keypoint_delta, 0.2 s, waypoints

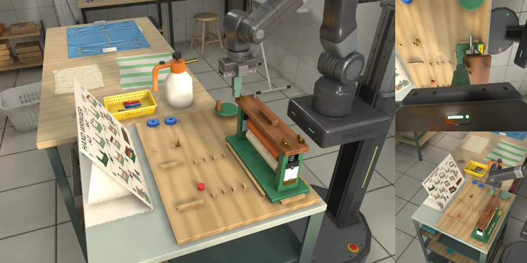R 115 523 973, 1 100 0, 94 -1 33, 0. Base. Camera 741, -1 57 82, 100 2 0

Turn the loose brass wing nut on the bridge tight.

R509501512500499500500499500 B500500500
